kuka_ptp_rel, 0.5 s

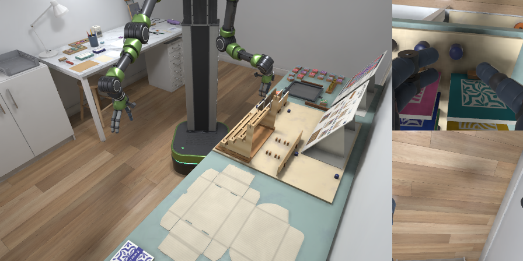R joints 10 53 22 2 -104 3, 691 -326 137, 19 -3 -98, 96 -22 19, 126, tips 0 -75 146, 12 74 147, -12 74 147. L joints 40 -17 109 -38 -104 -77, 227 431 71, 0 0 -100, -86 51 0, 38, tips 0 28 145, 12 -27 147, -12 -27 146. Torso joints 698. Base. Camera 1711 167 914, -78 -10 -61, -10 99 -3

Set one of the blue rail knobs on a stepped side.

R: PTP_REL {A1 0.00, A2 -0.05, A3 0.12, A4 0.00, A5 -0.07, A6 0.01}
L: PTP_REL {A1 0.24, A2 0.05, A3 -1.32, A4 0.15, A5 1.14, A6 0.62}
L: GRIP(37.8)
L: SET_index({index_x 0.0, index_y 1.1, index_z 0.1})
